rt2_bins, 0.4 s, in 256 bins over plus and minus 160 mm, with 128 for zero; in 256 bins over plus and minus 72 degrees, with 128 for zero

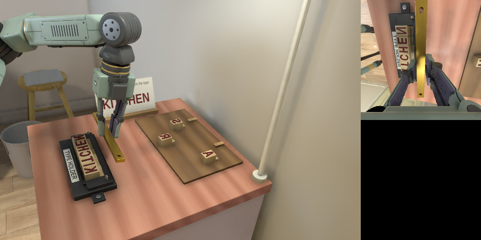R 565 44 98, -19 0 -98, 98 -1 -19, 20. Base. Camera 421 -553 495, 43 74 -52, 88 -48 6

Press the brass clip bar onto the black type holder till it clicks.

0 110 128 111 128 129 128 255 128 128 128
